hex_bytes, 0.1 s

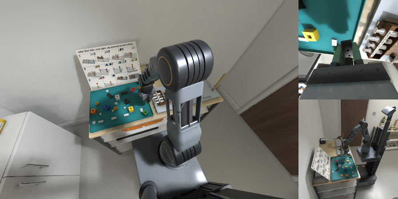R -16 600 414, -1 100 1, 79 0 61, 23. Base. Camera 682, 0 82 57, 100 0 0

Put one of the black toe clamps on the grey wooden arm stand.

7468EB777805806899FFD800800800
